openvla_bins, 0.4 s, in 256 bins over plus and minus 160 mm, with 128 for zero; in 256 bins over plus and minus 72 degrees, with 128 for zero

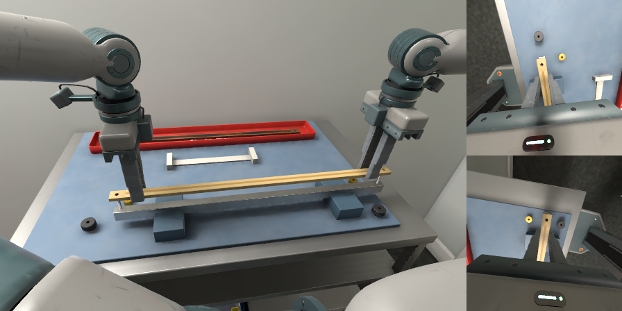R 311 31 621, -3 82 57, 18 57 -80, 21. L -190 69 537, -4 82 58, -18 -57 80, 21. Base. Camera 479, 3 -82 -58

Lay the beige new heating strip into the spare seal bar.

127 133 132 128 128 128 23 127 133 132 128 128 128 0 128 128 128
